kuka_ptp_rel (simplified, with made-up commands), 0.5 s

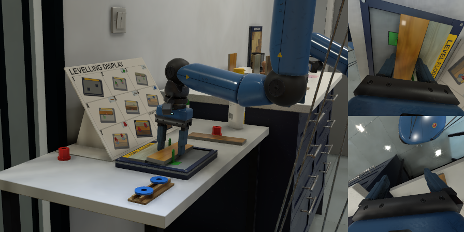R joints 5 -23 136 0 -113 -5, 279 -233 1025, 0 0 -100, 0 100 0, 94. L joints 3 -6 104 -2 -94 -77, 412 244 927, 6 5 -100, 96 28 7, 55. Torso joints 845. Base. Camera -417 1165 1290, 65 -73 -21, -74 -67 2

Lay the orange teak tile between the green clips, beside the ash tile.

L: PTP_REL {A1 1.10, A2 -0.15, A3 -0.50, A4 1.61, A5 0.95, A6 -0.24}
L: GRIP(48.7)
